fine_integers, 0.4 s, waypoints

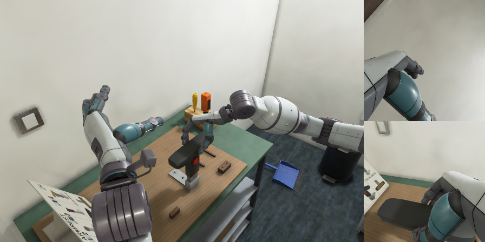R 689 -251 264, 15 50 -85, 96 -27 1, 60, tips 22 17 153, 30 96 155, 5 99 155. L 701 66 636, 14 -98 -11, -93 -9 -35, 119, tips 21 13 152, 30 -130 154, 6 -130 154. Camera 367 444 968, 37 -70 -61, -89 -45 -3
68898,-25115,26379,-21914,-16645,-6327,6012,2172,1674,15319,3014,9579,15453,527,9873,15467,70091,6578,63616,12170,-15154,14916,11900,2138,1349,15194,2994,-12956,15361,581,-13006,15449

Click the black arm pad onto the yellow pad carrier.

68900,-25070,26100,-21875,-16667,-6271,6425,2150,1369,15324,2983,9823,15461,503,10023,15480,70088,6569,63544,12173,-15150,14911,11900,2134,1348,15195,2995,-12955,15362,581,-13005,15450
